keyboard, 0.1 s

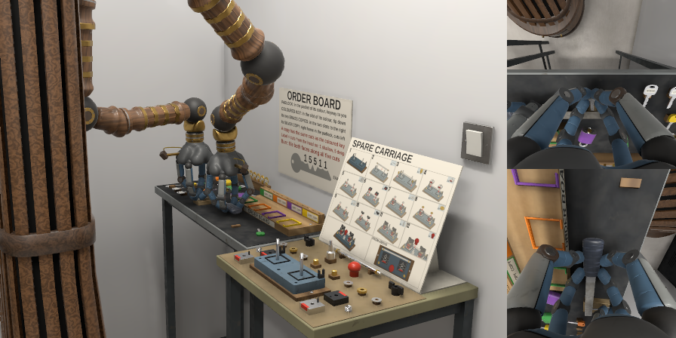R -76 571 1945, 5 100 4, -97 4 24, 36, tips 0 -30 176, 26 7 175, 4 25 176, -24 -7 175. L -191 563 2046, 0 100 0, -95 0 30, 10, tips 0 10 179, 12 -1 179, 0 -20 179, -21 1 179. Base. Camera 598, 0 23 97, 100 0 0

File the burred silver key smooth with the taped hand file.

R> a6 f1 w10 x15 L> x10
